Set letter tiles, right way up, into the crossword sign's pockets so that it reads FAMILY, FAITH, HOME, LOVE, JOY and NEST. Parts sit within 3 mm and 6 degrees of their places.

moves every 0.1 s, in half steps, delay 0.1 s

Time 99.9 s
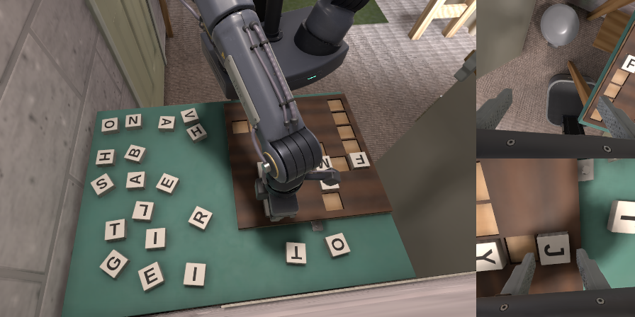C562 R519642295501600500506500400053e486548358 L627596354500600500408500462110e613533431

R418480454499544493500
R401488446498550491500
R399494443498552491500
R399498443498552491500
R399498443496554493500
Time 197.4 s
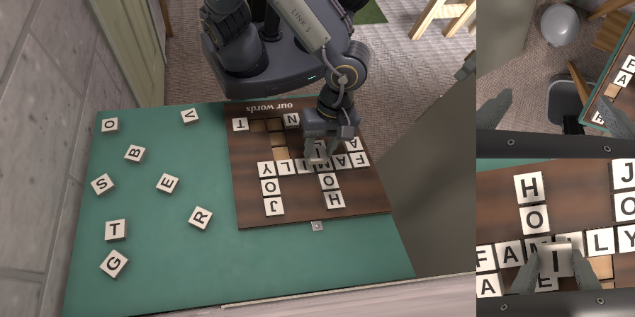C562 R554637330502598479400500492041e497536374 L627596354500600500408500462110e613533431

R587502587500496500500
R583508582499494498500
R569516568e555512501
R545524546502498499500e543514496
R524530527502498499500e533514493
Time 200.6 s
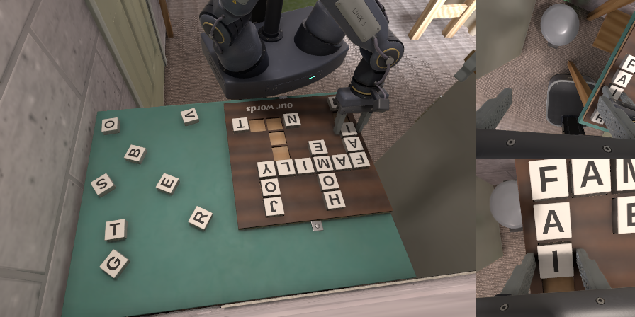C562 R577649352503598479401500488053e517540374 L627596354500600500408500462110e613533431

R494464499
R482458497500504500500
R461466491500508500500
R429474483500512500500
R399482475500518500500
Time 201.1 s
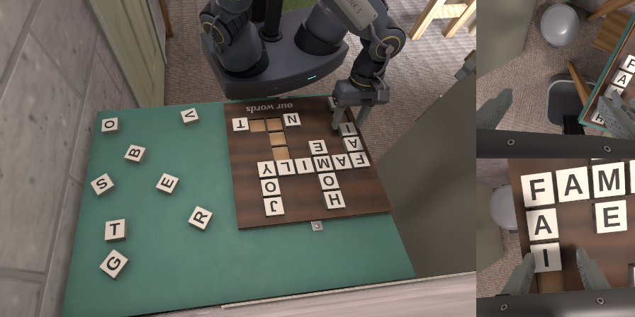C562 R569641350502598479400500493053e507536377 L627596354500600500408500462110e613533431

R378488468500522500500
R372494468500522500500
R372498468500522503500
R376500470500522503500
R375500468500522500500
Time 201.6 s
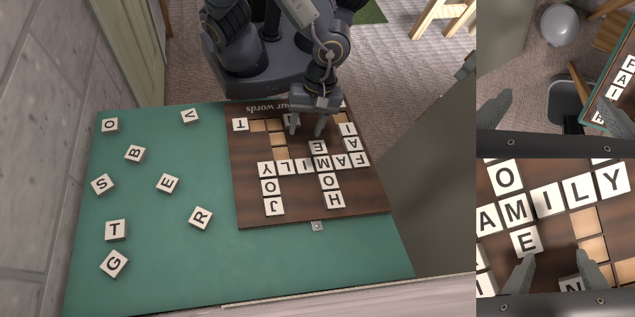C562 R537639341497598479401500513053e487531383 L627596354500600500408500462110e613533431

R375498468500524500500
R374498469500524500500
R374500469498522501500
R375500468498522501500
R375498468501522502500
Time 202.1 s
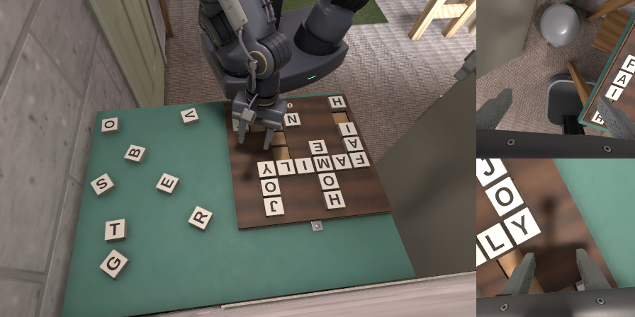C562 R504639333494598480405501533053e473530392 L627596354500600500408500462110e613533431

R374498467500524500500
R374498467498524501500
R376498470498522501500
R375498468501522502500
R378498468500522500500
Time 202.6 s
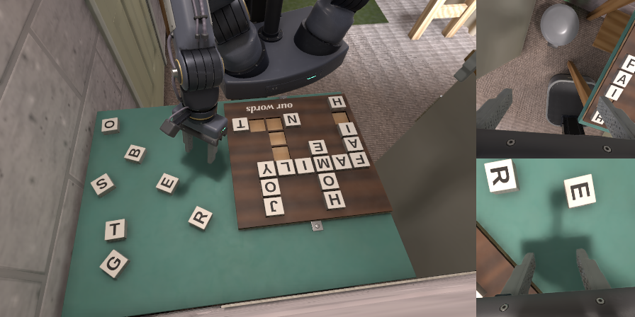C562 R472639325490598482414500551053e468531394 L627596354500600500408500462110e613533431

R375498468498522501500
R374498469498522501500
R374500469498524501500
R375500468500524500500
R378502468501522502500
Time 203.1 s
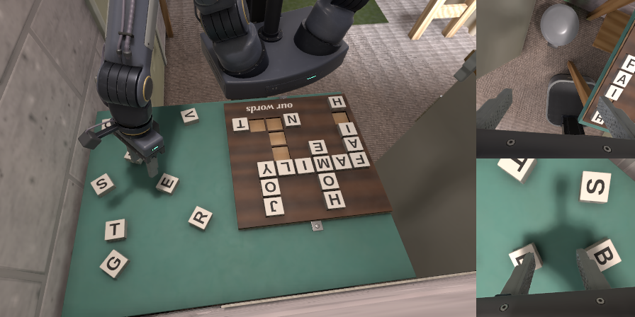C562 R439639316487598485427500568053e465535385 L627596354500600500408500462110e613533431

R388510471500520503500
R406520477498516501500
R433528485498512501500
R465532492e480526475
R489522499498504501500e487514487
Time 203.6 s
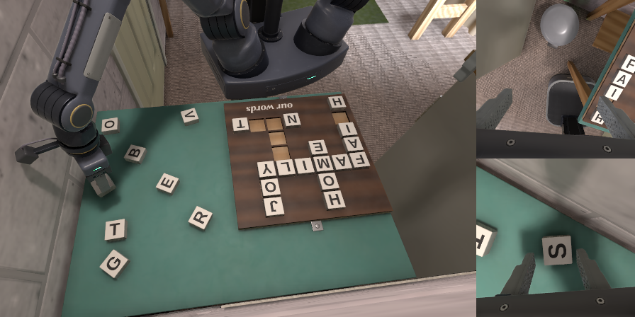C562 R417646311484598487436500577053e460543374 L626596353500600500408500462110e613533431

hold
R501496502500500500500
hold
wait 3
R503498503
hold
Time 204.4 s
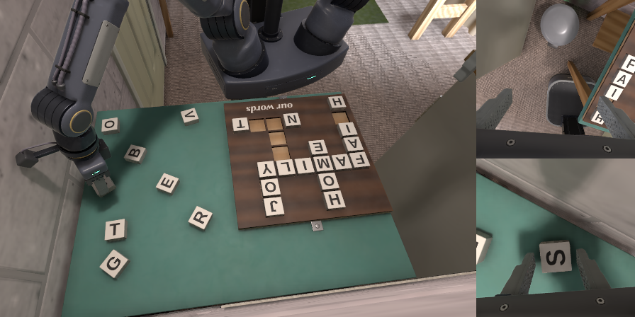C562 R417646311484598487436500577053e459543374 L626596353500600500408500462110e613533431

R503498503
hold
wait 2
R501506502
R501514502
R501520504
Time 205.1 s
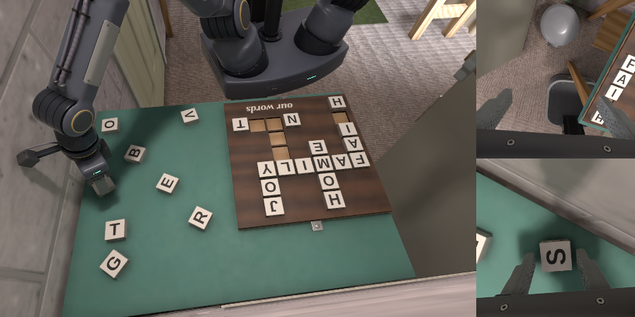C562 R417648311484598487436500577053e459544373 L626596354500600500408500462110e613533431

R500516503497500500482
R501512502
R503506503500500500500
hold
R500500503
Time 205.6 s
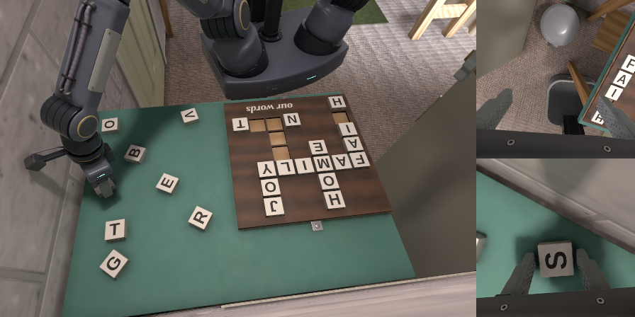C562 R417651311484598487436500577047e459545372 L626596353500600500408500462110e613533431

hold
hold
R501498502500500500492
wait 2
R500478503
R503458503
R516444510500502500500
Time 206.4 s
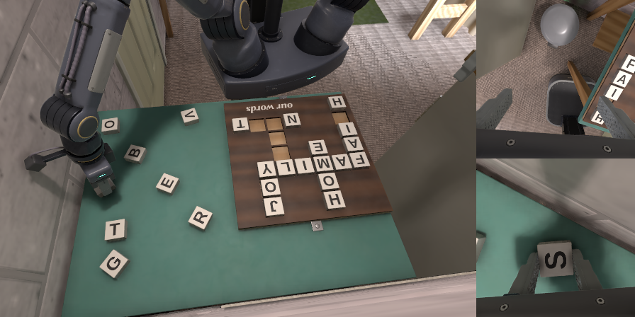C562 R417649311484598487436500577041e459544374 L626596353500600500408500462110e613533431

R534444519500506500500
R565454535500512500500
R592466546500516500500
R610478555500518500500
R611492556500518500500
